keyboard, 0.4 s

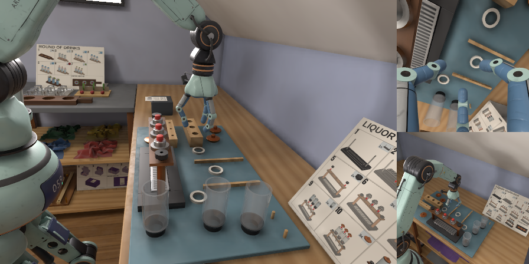R 19 273 673, -1 100 0, 99 1 11, 59, tips 0 -38 146, 33 19 146, -32 19 146. Base. Camera 449, 3 41 91, 100 -7 0

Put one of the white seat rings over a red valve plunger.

> d56 f83 s9 e4
